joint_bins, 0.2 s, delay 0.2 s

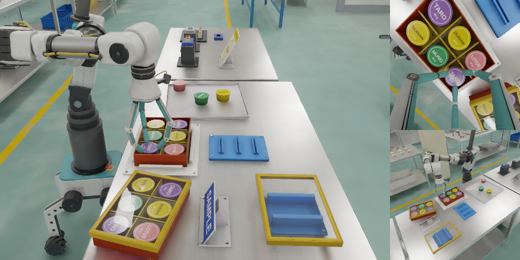R joints 66 121 -52 85 -72 95 -131, 303 -692 56, 0 0 -100, 20 -98 0, 41, tips 0 -26 199, 24 14 199, -24 14 199. Torso joints 163. Base. Camera 317 -1563 598, 11 86 -50, 99 -13 -1

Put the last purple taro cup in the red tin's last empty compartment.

128 128 128 128 128 127 129 70 128 122 129 134 132 130 121 132 130 128 128 128 128
